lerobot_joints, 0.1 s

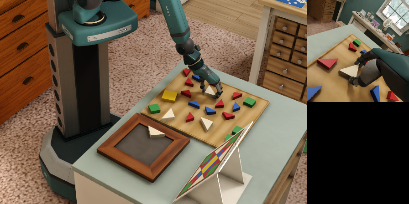R joints -32 45 111 -15 9, 530 318 27, -2 10 -99, 91 42 3, 40, tips 15 20 124, 24 76 125, 6 74 124. Torso joints 644. Base. Camera 1789 -756 1352, -64 41 -65, 51 86 4
{"j1.pos": -32.0, "j2.pos": 45.3, "j3.pos": 111.0, "j4.pos": -15.1, "j5.pos": 9.2, "grip.pos": 42, "thumb_x.pos": 15.0, "thumb_y.pos": 19.5, "thumb_z.pos": 124.0, "index_x.pos": 23.8, "index_y.pos": 75.7, "index_z.pos": 125.2, "middle_x.pos": 6.1, "middle_y.pos": 74.0, "middle_z.pos": 124.5, "t1.pos": 644.4, "forward.pos": 0.0, "left.pos": 0.0, "turn_left.pos": 0.0}

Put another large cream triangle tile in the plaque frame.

{"j1.pos": -32.0, "j2.pos": 44.7, "j3.pos": 111.1, "j4.pos": -14.7, "j5.pos": 9.2, "grip.pos": 27, "thumb_x.pos": 15.2, "thumb_y.pos": 24.2, "thumb_z.pos": 123.3, "index_x.pos": 23.0, "index_y.pos": 71.4, "index_z.pos": 124.6, "middle_x.pos": 6.4, "middle_y.pos": 72.2, "middle_z.pos": 123.9, "t1.pos": 644.5, "forward.pos": 0.0, "left.pos": 0.0, "turn_left.pos": 0.0}
